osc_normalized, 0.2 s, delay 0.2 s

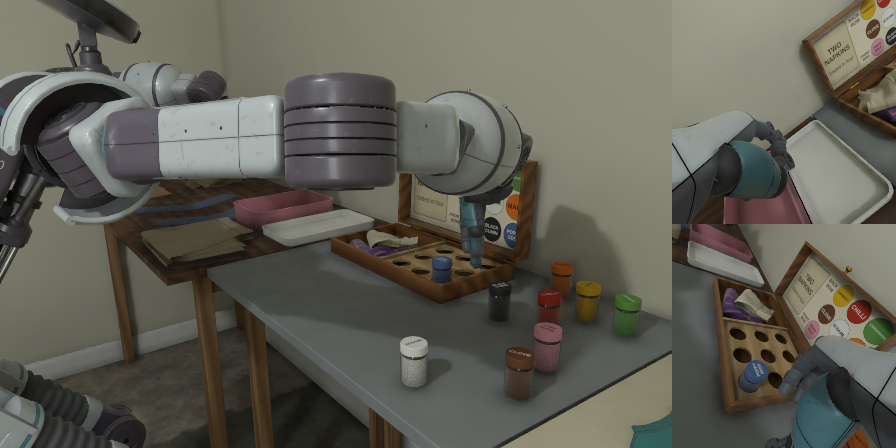R 706 -439 121, 1 2 -100, 68 73 2, 56, tips 21 20 153, 30 96 155, 6 96 154. L 646 277 207, 8 -1 -100, -98 17 -8, 0, tips 44 -96 117, 41 -136 150, 8 -50 80. Base. Camera -131 -1148 497, 56 78 -28, 81 -59 -4

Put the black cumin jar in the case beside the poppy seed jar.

[-0.009, -0.117, -0.043, 0.000, 0.000, 0.000, 0.02, 0.000, 0.000, 0.000, 0.000, 0.000, 0.000, 0.000, 0.000, 0.000, 0.000, 0.000, 0.000, 0.000, 0.000, 0.000, 1.00, 0.000, 0.000, 0.000, 0.000, 0.000, 0.000, 0.000, 0.000, 0.000, 0.000, 0.000, 0.000]
